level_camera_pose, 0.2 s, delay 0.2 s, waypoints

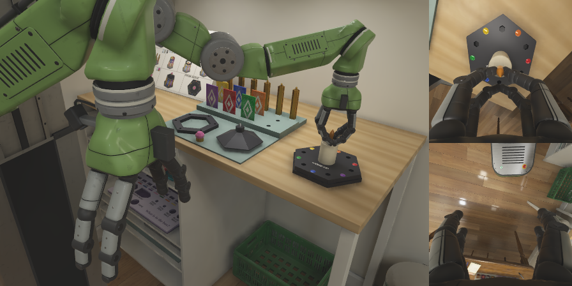R -88 276 319, 0 100 0, 45 0 89, 126, tips 18 -74 147, 18 74 147, -18 74 147, -18 -74 147. L 318 396 792, -1 100 1, 98 1 -20, 4, tips 18 8 145, 18 -12 144, -18 -5 145, -18 4 145. Base. Camera 501, 0 46 89, 100 -1 0
R478569330500600500545500589126t500500500i500500500m500500500r500500500 L580599448499600501598501480004t500500500i500500500m500500500r500500500 B500500500

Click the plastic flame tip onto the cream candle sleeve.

L580601448500600501598500480000t500471480i499542470m500541466r500459466 B500500499
